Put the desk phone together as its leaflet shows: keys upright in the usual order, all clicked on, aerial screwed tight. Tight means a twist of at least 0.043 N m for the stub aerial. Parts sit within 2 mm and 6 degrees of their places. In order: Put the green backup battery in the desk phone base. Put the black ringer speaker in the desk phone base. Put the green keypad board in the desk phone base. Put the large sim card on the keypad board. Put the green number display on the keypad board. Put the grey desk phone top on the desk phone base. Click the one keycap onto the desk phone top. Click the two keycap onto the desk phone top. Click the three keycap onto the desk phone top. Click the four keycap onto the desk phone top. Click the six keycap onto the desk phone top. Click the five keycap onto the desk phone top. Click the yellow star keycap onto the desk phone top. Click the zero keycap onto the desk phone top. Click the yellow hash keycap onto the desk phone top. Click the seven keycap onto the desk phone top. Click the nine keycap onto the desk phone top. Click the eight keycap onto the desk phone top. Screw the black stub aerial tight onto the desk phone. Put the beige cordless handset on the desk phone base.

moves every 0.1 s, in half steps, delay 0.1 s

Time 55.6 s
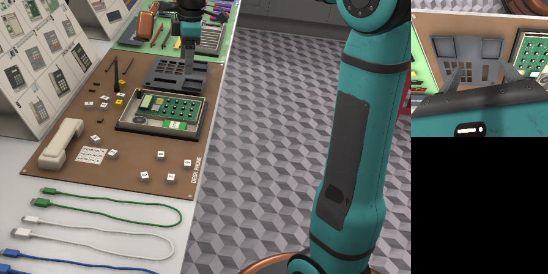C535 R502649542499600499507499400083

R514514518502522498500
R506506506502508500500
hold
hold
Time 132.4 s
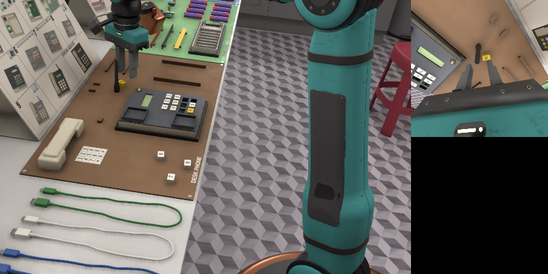C535 R462652531501600500424501565033

R494502502
hold
R500498498
hold
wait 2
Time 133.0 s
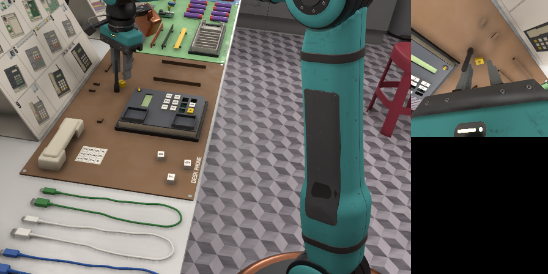C535 R459654532500600500426500567033

R500508498
R500520498500502500500
R500526498
R502524498
R502514498
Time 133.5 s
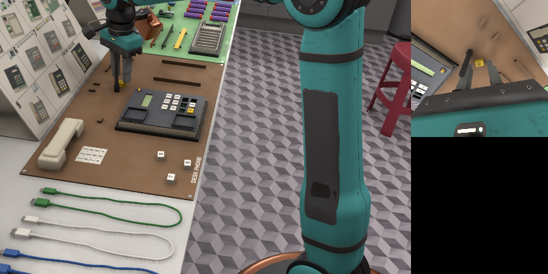C535 R459657532500600500426500568033

hold
hold
R500498498500500500467
hold
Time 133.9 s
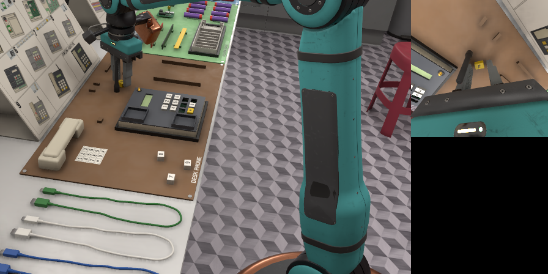C535 R459659532500600500426500568033

hold
hold
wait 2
R506480496500502500500
R514464492500508500500
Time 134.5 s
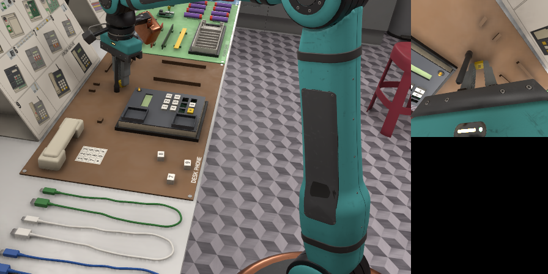C535 R459659532500600500426500568019

R536448482500520500500
R560446469500534500500
R582450457500546500500
R593462449500554500500
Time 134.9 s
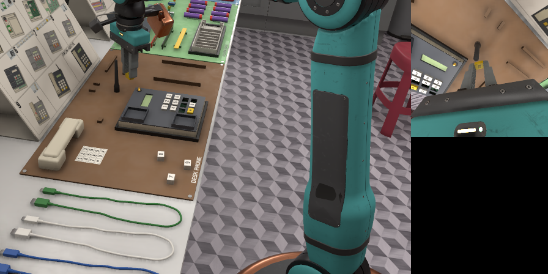C535 R467651529500600500438500578019

R599474447500556500500
R603484447500558498500
R603492447500558498500
R601498447500558498500
